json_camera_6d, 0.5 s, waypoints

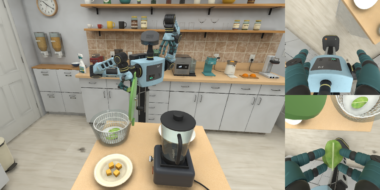R -85 -31 1014, 23 89 40, -97 18 15, 27, tips 19 -22 109, 19 21 110, -19 19 108, -19 -19 108. L 190 -329 1137, -1 91 42, -76 26 -59, 112, tips 19 66 131, 19 -66 131, -19 -66 131, -19 66 131. Camera 628, 1 -91 -42
{"right": {"position": [-0.085, -0.031, 1.014], "rotation": [-0.061, 0.423, -0.904, -0.972, 0.179, 0.149], "gripper": 0.027, "thumb": [0.019, -0.022, 0.109], "index": [0.019, 0.021, 0.110], "middle": [-0.019, 0.019, 0.108], "ring": [-0.019, -0.019, 0.108]}, "left": {"position": [0.190, -0.329, 1.137], "rotation": [0.644, 0.329, -0.691, -0.765, 0.264, -0.587], "gripper": 0.112, "thumb": [0.019, 0.066, 0.131], "index": [0.019, -0.066, 0.131], "middle": [-0.019, -0.066, 0.131], "ring": [-0.019, 0.066, 0.131]}}

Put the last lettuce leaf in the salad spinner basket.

{"right": {"position": [-0.173, 0.092, 0.916], "rotation": [-0.072, 0.357, -0.931, -0.993, 0.059, 0.100], "gripper": 0.012, "thumb": [0.019, -0.018, 0.108], "index": [0.019, 0.016, 0.107], "middle": [-0.019, 0.017, 0.107], "ring": [-0.019, -0.017, 0.107]}, "left": {"position": [0.190, -0.328, 1.136], "rotation": [0.644, 0.328, -0.691, -0.765, 0.265, -0.587], "gripper": 0.112, "thumb": [0.019, 0.066, 0.131], "index": [0.019, -0.066, 0.131], "middle": [-0.019, -0.066, 0.131], "ring": [-0.019, 0.066, 0.131]}}
